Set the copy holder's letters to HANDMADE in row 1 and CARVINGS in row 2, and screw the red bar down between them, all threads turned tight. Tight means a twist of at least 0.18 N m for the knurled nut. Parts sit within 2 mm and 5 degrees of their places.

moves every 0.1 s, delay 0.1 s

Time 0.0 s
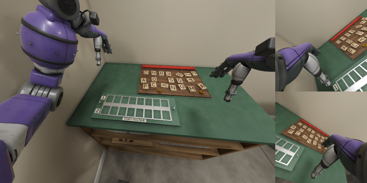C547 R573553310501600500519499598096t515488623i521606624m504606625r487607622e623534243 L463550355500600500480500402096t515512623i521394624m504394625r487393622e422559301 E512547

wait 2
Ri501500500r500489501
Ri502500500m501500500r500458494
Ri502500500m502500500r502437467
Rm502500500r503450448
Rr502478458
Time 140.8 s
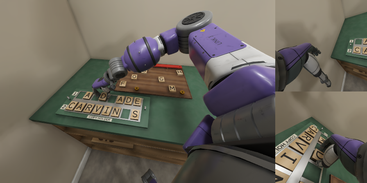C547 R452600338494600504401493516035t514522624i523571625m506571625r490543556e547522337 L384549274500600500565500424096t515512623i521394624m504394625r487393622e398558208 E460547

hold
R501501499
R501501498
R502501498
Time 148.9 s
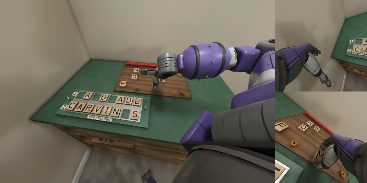C547 R524592351502600501510499600049t515515624i523578625m506578625r490542556e599531314 L384549274500600500565500424096t515512623i521394624m504394625r487393622e398558208 E460547

R447500488
R446499488500501500500e434485532
R446500487500501499500e433487526
R447500487e433490518
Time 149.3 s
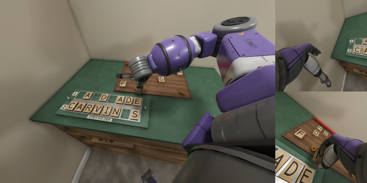C547 R502592345503600501512498599049t515515624i523578625m506578625r490542556e573523331 L384549274500600500565500424096t515512623i521394624m504394625r487393622e398558208 E460547

R447501487500501499500e434493512
R446502487501501500500e435494506
R448505487e439497501
R454509489500501500500
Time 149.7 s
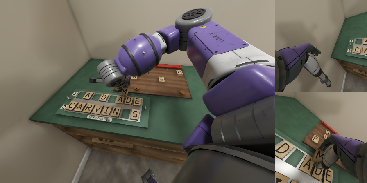C547 R480593340504600502513497599049t515515624i523578625m506578625r490542556e544520337 L384549274500600500565500424096t515512623i521394624m504394625r487393622e398558208 E460547

R460514491
R474512494500500500500
R487507497
hold
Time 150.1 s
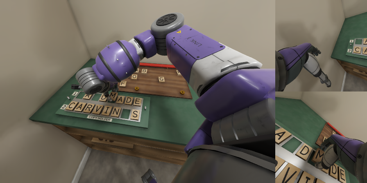C547 R466597336505600502514497599049t515515624i523578625m506578625r490542556e526522335 L385549274500600500565500424096t515512623i521394624m504394625r487393622e398558208 E460547

hold
R500500500
hold
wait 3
R499503500500499499500
